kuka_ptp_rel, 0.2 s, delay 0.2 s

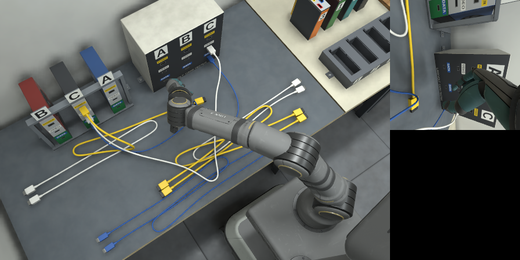R joints -39 30 -9 79 -51 56 33, 574 161 115, 11 -63 -77, 99 16 0, 18, tips 13 18 105, 13 61 105, 5 36 62. Torso joints 443. Base. Camera 87 436 1127, 32 -21 -92, -54 -84 0

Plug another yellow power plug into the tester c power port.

PTP_REL {A1 -0.16, A2 5.71, A3 -0.44, A4 -6.65, A5 1.95, A6 5.83, A7 3.00}
GRIP(17.6)
